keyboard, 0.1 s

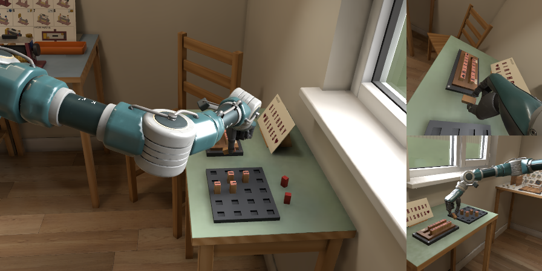R 103 632 947, -7 100 1, 21 0 98, 4, tips 15 33 125, 16 59 125, 6 44 65, -10 41 58, -21 41 52. Base. Camera 687, 2 53 85, 100 -3 0

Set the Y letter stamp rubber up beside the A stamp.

> a3 r2 s1 k1 l4 x4 middle 0 0 -2
